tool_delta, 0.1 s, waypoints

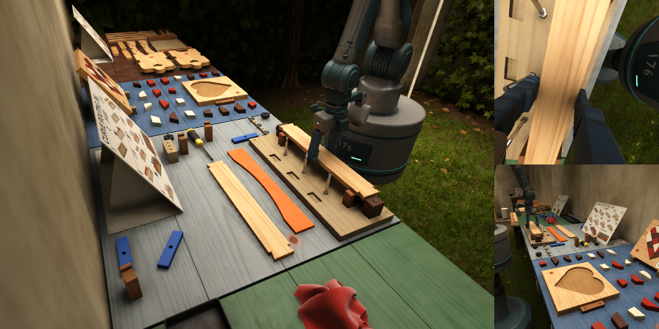R 275 518 814, 8 100 4, 89 -9 45, 59. Base. Camera 597, 2 58 82, 100 -3 0

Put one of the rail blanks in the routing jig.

R500500503499500500491 B501500500
